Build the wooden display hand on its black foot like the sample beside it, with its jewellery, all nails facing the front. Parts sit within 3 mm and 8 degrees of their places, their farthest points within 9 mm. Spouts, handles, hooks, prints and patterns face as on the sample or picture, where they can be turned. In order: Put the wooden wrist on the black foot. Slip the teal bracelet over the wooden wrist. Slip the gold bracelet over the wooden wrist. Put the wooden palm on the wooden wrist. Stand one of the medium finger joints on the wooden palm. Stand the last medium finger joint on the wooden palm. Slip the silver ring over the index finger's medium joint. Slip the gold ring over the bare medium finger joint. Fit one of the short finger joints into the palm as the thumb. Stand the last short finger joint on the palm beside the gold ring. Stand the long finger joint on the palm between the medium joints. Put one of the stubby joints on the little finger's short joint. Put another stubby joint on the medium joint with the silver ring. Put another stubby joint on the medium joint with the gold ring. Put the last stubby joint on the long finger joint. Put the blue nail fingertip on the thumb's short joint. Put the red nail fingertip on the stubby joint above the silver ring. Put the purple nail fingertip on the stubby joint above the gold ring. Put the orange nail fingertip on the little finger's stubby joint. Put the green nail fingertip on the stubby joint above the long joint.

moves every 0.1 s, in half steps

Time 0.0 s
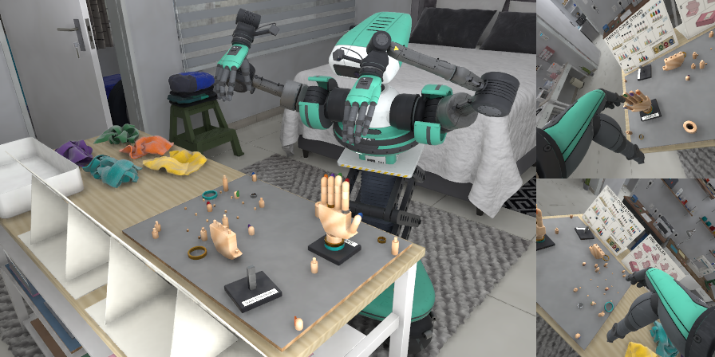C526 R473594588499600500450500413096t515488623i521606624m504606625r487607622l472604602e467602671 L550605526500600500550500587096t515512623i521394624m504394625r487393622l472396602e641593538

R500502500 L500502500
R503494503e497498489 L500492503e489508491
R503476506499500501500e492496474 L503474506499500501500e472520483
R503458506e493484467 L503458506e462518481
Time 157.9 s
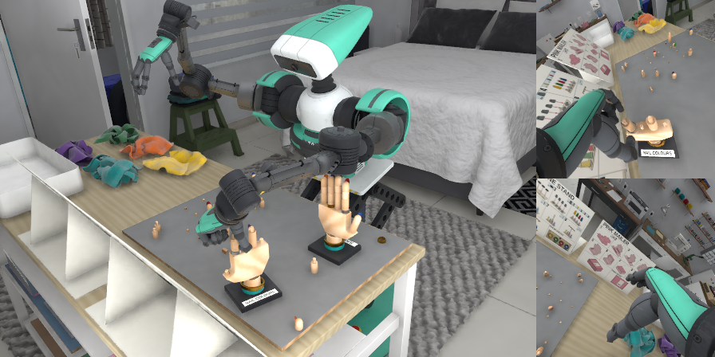C526 R417583575499600501429500430096t515488623i521606624m504606625r487607622l472604602e430599649 L473640455515597519577500436032t515488611i516425608m506457571r490459562l478460556e534606490

Lt501496496
Lt501496497m500500502l500500502
Lt500497499m500500501r500499502
hold
Lt500499500
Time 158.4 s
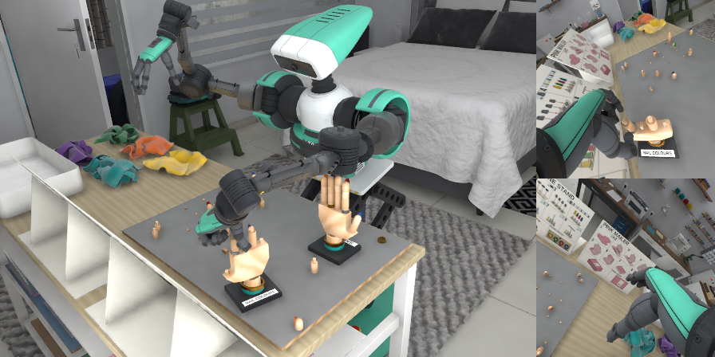C526 R417583575499600501429500430096t515488623i521606624m504606625r487607622l472604602e430599649 L473640455515597519577500436027t516482607i516425607m506456574r490460566l478461559e534606490

hold
L500500500t500501500i500499500
L500494500493500504500t500501500
L501484501489500508500
L506478503486500514500
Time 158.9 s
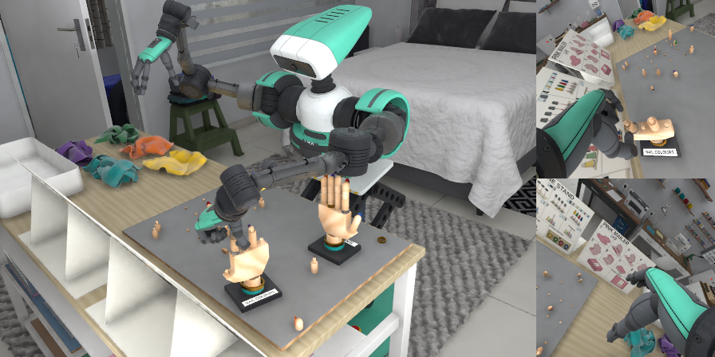C526 R416583576499600501429500430096t515488623i521606624m504606625r487607622l472604602e430599649 L472639455513598515577499436028t516483607i516424607m506456574r490460566l478461560e542605485

L504474504483500517500
L504464504481500515500
L503448503486500514500
L513438504489502511500
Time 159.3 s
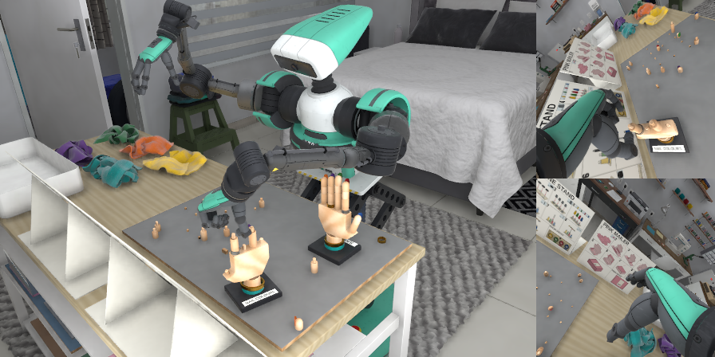C526 R417583575499600501429500430096t515488623i521606624m504606625r487607622l472604602e430599649 L473631455503600503577500436028t516483607i516424607m506456574r490460566l478461560e555602480

L540436509493506507500e547470493
L571450515499510501500e567478491
L596472518500512500500e589494488
L609494519501512499500e603506491
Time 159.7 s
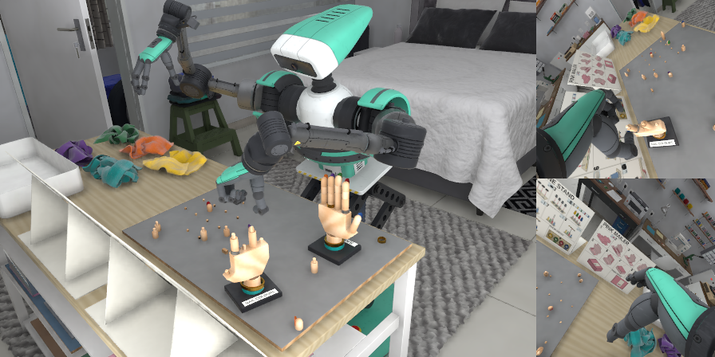C526 R417583576499600501429500430096t515488623i521606624m504606625r487607622l472604602e430599649 L482621457500600499574500432028t516483607i516424607m506456574r490460566l478461560e568599478

L612498519503510500500
L612502522503512500500
L610498529501512499500
L609500533501512499500
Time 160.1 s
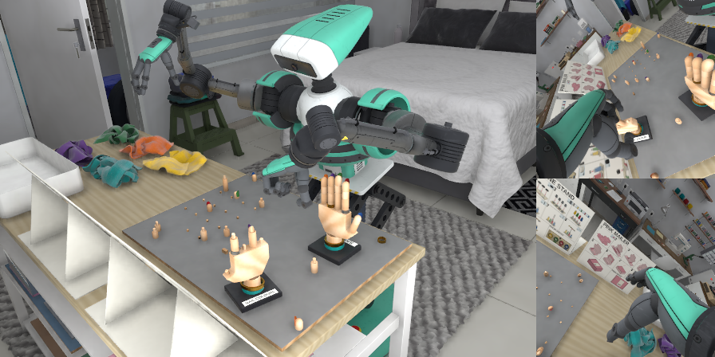C526 R417583575499600501429500430096t515488623i521606624m504606625r487607622l472604602e430599649 L508620462499600499567500426028t516483607i516424607m506456574r490460566l478461560e590602478

L607498540501512499500
L603500547503512497500
L599500554503512497500
L594500562501512499500
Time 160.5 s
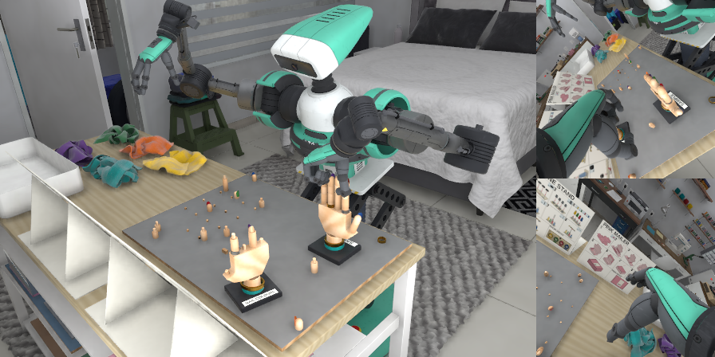C526 R417583575499600501429500430096t515488623i521606624m504606625r487607622l472604602e430599649 L529619471499600499561500421028t516483607i516424607m506456574r490460566l478461560e608607484

L590498569501512499500
L584500574501512499500
L580502578501512499500
L576512580501512499500
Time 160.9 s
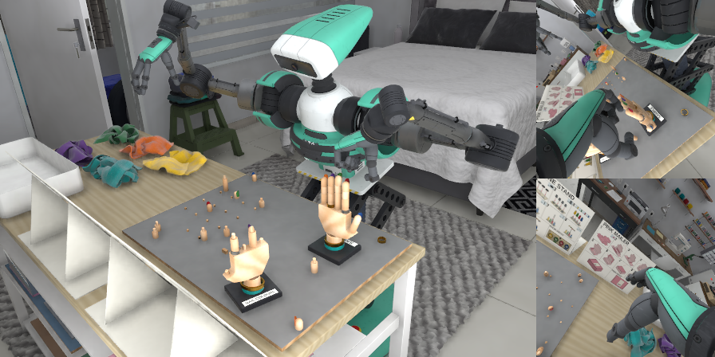C526 R417583575499600501429500430096t515488623i521606624m504606625r487607622l472604602e430599649 L547619486499600498554499416028t516483607i516424607m506456574r490460566l478461560e624611494

L574528578504512499500e560530558
L567548571504512499500e558536564
L556570560501512499500e553538568
L545588546501512499500e545530568
